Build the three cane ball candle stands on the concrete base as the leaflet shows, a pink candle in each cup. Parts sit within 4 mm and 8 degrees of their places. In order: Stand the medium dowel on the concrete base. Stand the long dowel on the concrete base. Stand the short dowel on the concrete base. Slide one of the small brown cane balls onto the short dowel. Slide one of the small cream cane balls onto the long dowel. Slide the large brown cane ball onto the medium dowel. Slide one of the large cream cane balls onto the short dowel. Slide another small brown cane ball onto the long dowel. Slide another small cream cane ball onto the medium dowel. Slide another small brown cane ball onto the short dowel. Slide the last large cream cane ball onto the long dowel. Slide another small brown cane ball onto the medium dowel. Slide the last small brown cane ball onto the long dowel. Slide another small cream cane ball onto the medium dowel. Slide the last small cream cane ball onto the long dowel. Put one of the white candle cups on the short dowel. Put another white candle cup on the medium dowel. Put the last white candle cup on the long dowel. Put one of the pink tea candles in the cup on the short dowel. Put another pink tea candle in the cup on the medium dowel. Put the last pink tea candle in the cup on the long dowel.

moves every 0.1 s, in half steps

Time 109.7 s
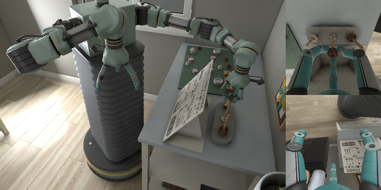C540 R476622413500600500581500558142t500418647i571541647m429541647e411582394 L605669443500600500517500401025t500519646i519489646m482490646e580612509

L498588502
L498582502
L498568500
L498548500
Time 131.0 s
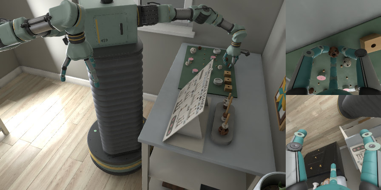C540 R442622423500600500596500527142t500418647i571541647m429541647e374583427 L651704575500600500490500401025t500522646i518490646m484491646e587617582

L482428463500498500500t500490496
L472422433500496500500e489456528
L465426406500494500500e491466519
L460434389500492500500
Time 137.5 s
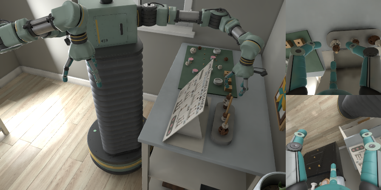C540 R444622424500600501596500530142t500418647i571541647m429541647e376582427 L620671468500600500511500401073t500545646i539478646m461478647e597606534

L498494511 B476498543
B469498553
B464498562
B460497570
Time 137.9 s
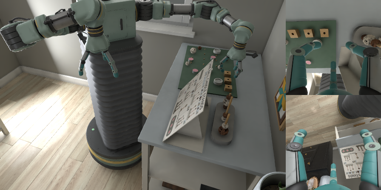C540 R458621438500600500589500545142t500418647i571541647m429541647e388582429 L624670510500600500527500404073t500545646i539478646m461478647e591606567

B457496576
B456496579
B455496579
B456496578
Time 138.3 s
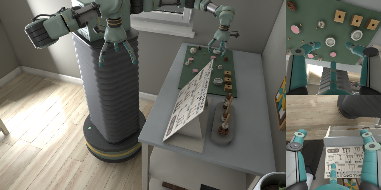C540 R472622459500600500577500564142t500418647i571541647m429541647e407582434 L618671567500600500548500412073t500545646i539478647m461478647e573606614

B458496574
B461497569
B466498561
B471498551
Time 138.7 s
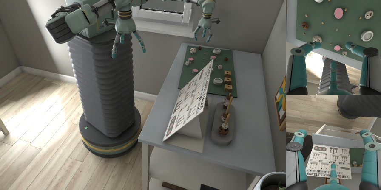C540 R480621480500600500563500577142t500418647i571541647m429541647e422582442 L602670613500600499564500423073t500545646i539478647m461478647e549606652

B478498539
B485499527
B492500514
hold
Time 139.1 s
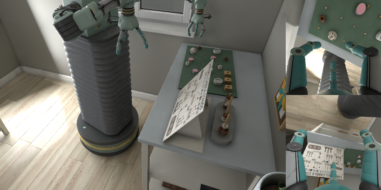C540 R482622487500600500558500582142t500418647i571541647m429541647e428583447 L595670628500600500569500428073t500545646i539478647m461478647e536606666

hold
hold
L495494502
hold
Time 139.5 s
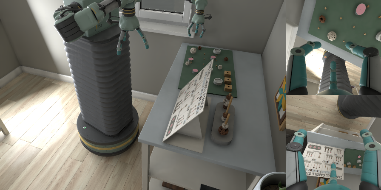C540 R483622486500600500558500582142t500418647i571541647m429541647e428582447 L595671628500600500569500428073t500545646i539478647m461478647e536606667

hold
hold
hold
hold
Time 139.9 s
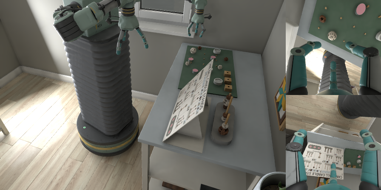C540 R483622486500600500558500581142t500418647i571541647m429541647e428582447 L595670628500600500569500428073t500545646i539478647m461478647e536606667

E490499
E465496
E432492
E405488
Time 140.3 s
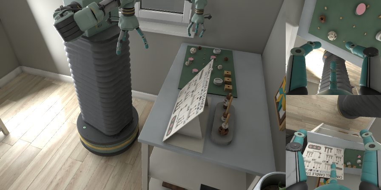C540 R483622486500600500558500581142t500418647i571541647m429541647e428582447 L595670628500600500569500428073t500545646i539478647m461478647e536606667

E394487
E405488
E434492
L496496500
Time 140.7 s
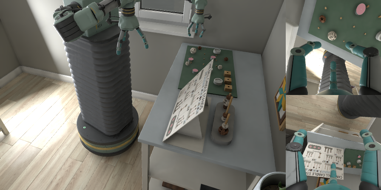C540 R483622486500600500558500581142t500418647i571541647m429541647e428582447 L595670628500600500569500428073t500545646i539478647m461478647e536606667

hold
hold
hold
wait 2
L498512500500502500500
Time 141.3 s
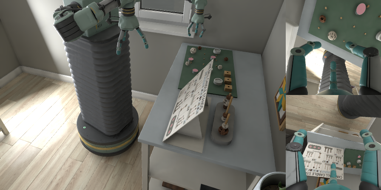C540 R483622486500600500558500581142t500418647i571541647m429541647e428582447 L595670628500600500569500428073t500545646i539478647m461478647e536606667

L498532502500506500500
L501562506500518500500
L501586510500530498500
L503600510500536498500
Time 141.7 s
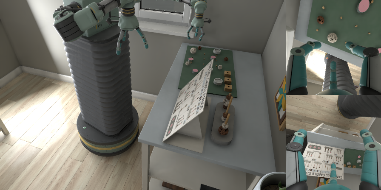C540 R483622486500600500558500581142t500418647i571541647m429541647e428582447 L596680628500600500563500422073t500545646i539478647m461478647e536609666

L501598510500534498500
L501576506500522500500
L498552502500512500500
L498524500
